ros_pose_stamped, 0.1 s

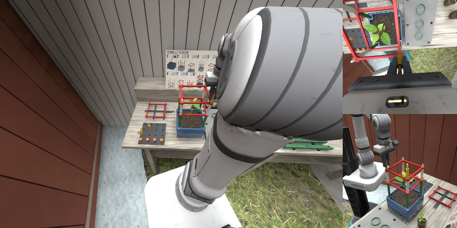R 355 -205 373, -1 1 -100, -33 -94 0, 14. Base. Head -18 48. Camera -2 126 735, 64 -21 -74, -31 -95 0
pose: {position: {x: 0.3552, y: -0.2053, z: 0.3728}, orientation: {x: -0.986, y: 0.167, z: 0.005, w: 0.003}}
gripper: {position: 0.0139}
base: {forward: 0.0000, left: 0.0000, turn_left: 0.000}
head: {pan: -0.313, tilt: 0.837}

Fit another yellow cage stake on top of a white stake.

pose: {position: {x: 0.3552, y: -0.2053, z: 0.3726}, orientation: {x: -0.986, y: 0.167, z: 0.005, w: 0.003}}
gripper: {position: 0.0309}
head: {pan: -0.311, tilt: 0.837}
